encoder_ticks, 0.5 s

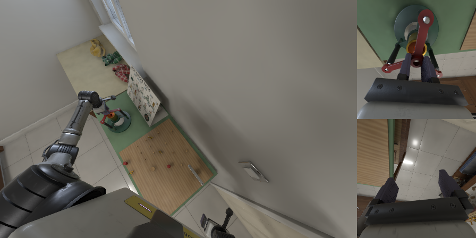R joints -58 15 -6 137 3 -78 15, 50 -250 203, 0 0 -100, 0 -100 0, 94. L joints -11 42 23 80 42 -88 -67, 303 642 211, -1 0 -100, -69 -72 0, 26. Torso joints 617. Base. Head 27 68. Camera 211 26 961, 33 17 -93, 46 -89 0
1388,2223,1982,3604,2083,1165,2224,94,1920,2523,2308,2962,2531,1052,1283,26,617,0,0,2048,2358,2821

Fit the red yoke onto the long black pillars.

1389,2223,1982,3604,2083,1164,2224,94,1927,2519,2300,2943,2526,1067,1276,16,617,0,0,2048,2357,2821
